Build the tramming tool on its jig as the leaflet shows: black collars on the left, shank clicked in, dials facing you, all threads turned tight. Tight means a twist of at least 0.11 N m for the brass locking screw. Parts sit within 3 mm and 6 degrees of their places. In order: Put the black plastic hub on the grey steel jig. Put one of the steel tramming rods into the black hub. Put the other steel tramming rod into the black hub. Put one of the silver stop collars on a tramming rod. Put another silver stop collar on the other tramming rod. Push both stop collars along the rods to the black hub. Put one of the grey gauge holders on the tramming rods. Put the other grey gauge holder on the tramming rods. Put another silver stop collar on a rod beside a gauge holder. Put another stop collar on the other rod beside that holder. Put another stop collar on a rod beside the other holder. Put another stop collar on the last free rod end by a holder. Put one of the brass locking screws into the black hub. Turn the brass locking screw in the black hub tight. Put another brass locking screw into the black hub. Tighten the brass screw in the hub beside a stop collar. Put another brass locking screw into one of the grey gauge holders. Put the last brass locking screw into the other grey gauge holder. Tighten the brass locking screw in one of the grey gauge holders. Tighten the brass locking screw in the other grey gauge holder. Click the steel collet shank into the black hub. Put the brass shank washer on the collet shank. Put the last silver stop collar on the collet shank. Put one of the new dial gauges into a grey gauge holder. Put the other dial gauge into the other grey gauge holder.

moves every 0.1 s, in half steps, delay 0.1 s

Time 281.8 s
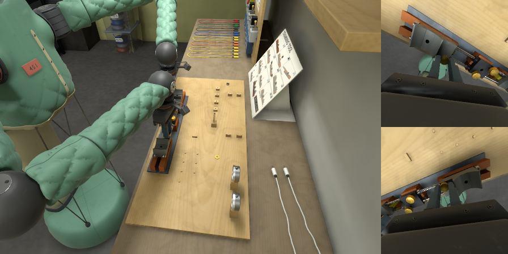C543 R470657416500600498452498412020e411591306 L470657474500600501494501400021e451568594

R499500508504616498500 L498502496498618500500e505506491
R501498508504616498500 L498502496498618500500
R501498508504616500500 L497502494500618500500
R501500506504606500500e505514506 L497502494500608500500e507510491
R499498506502564498500 L497502494498566500500
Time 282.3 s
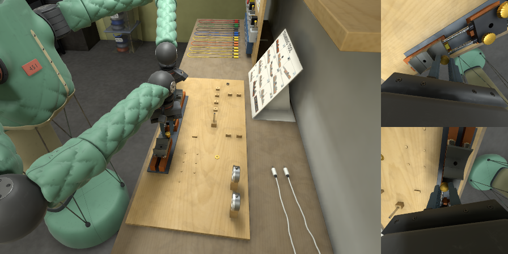C543 R470657416499600499400499494020e411593306 L470657474501600502412501452021e452568593

R499498506502526498500 L497502494496526500500
hold
hold
R499498506504500500510 L498502496498502500510
R499498506504500500508 L497502494498502500508
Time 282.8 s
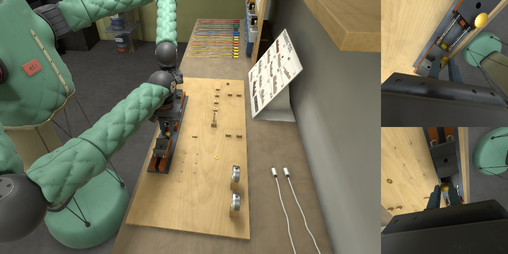C543 R470657416500600499401500514020e411593306 L470657474500600501405501470021e451568594

hold
hold
L496494502
R496490500 L496490502
R498486498500490500500 L496486500500490500500
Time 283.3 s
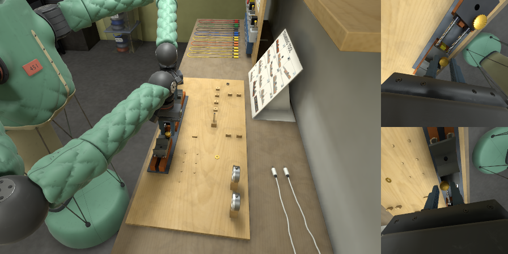C543 R470657417500600500401500514028e411593305 L470657473500600500404500470029e451568594

R498488498500450500500 L498490500500452500500e503498494
R498496498500410500500 L498494500500412500500e504500496
R498498500500392498500 L498498500500392500500
R500498500500388498500 L498496500500386500500e505506493
R498498500500388500500 L498498500500386500500
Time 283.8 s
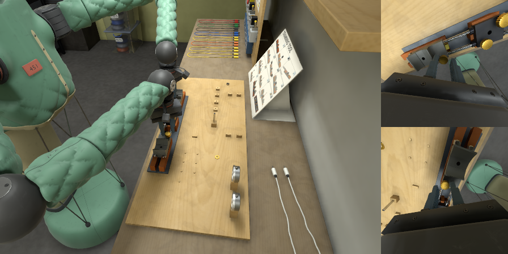C543 R470656416500600500417500444028e411592305 L470656473500600500448500414029e451568594

R498498500500388500500e507494507 L498498500500388498500e505504491
R498498500500386500500 L498498500500386498500
R498496500500384498500 L498496500500384500500e504500496
R498496500500384500500 L498498500498386500500
R498496500500386500500e507496505 L498498498500386500500e505504493
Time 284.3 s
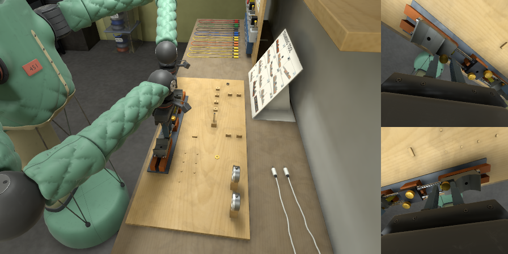C543 R470655416500600500513500401028e411590305 L470656473500600500553500415029e451568594

R498498500500388500500 L498498500500386500500
R496498500500386498500 L498496500500386500500e505502491
R496498500500386500500 L496498500500386500500
R498496500500386500500e507496507 L496496498500388500500e505502493
R498498500500386500500 L498498500500388500500
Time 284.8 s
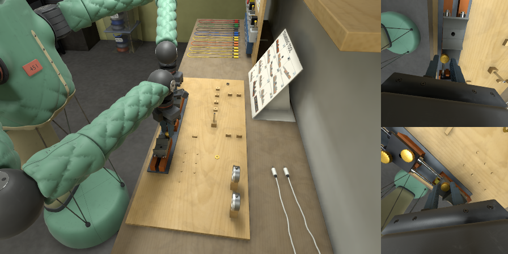C543 R470656416500600500586500449028e411588305 L470656473500600500599500490029e451567594

R498496500500386500500 L498498500500386498500e505502491
R498498500500388500500 L498498500500386500500
R498496500500386500500e507498505 L498496500498384500500e503504494
R498498500500386500500 L498496500498386500500
R498496502500388500500 L498498500500388500500e505504493
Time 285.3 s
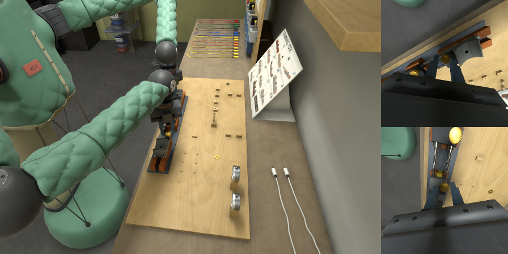C543 R470655416500600500589500545028e411587306 L470656473500600500562500579029e451567594

R498498500500384500500 L498498500500386500500
R498498500500386500500e507496505 L498498500500386500500e505504491
R498500500500386500500 L496498500500384500500
R498496500500388500500 L498496500500388500500e505504491
R498496500500386500500 L498496500500388498500
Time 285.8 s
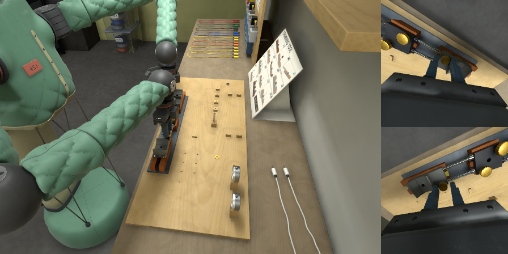C543 R470656416500600500509500600028e411585306 L470656473500600500466500594029e451567593

R498496500500384500500 L498498500500384498500e505502491
R498498500500386500500 L496498500498386500500
R498498500500388498500e507496505 L498496500498388500500e503504494
R498500500500412498500 L498500500500412500500
R498504500500454500500 L498506500500454500500
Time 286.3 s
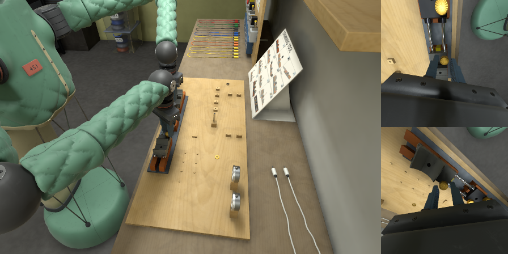C543 R470656416501600500423500564028e411584306 L470656473500600500403500526029e451567593

R498508500500486500483 L498508500500486500483
hold
hold
hold
R496498500500526500500 L498498500500526498500
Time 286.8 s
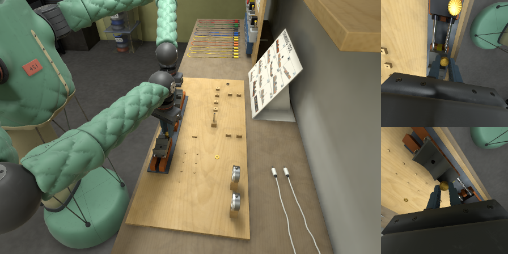C543 R470657416500600500419500559020e412585306 L470657473500600500402500520021e451568593

R498498500500568500500 L498498498500568500500e505504493
R498498502500600500500 L498498498500600500500
R498498502500612500500e509510507 L498498498500612500500e505502491
R496498504500614500500 L498498498500614500500
R497498506502616500500 L500498496500616500500
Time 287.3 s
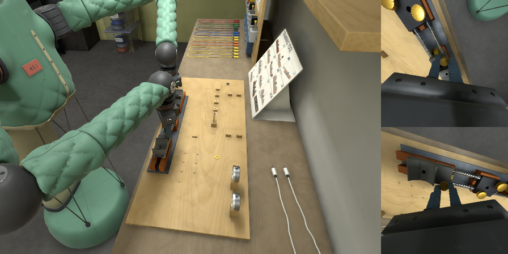C543 R471657416501600499487501599020e412586306 L470657474500600501446500584021e451567593

R497498506502612500500e507512505 L500498496500612500500e507510491
R497498508504588500500 L500500496498588498500
R497498508504560500500 L499500494498560498500e505502493
R497498510504542500500 L499500494498544500500
R497498510504540500500 L499500494498540500500
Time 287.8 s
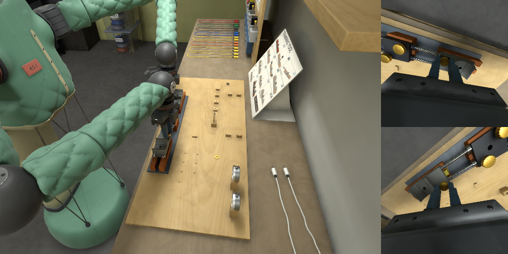C543 R470657415500600498553501585020e412587306 L470657474500600502513498599021e452567593

R497498510504538500500 L499500494496538500500
R497498510504538500500 L499500494496538500500
R498498502500486500500 L498498500500486500500
hold
hold
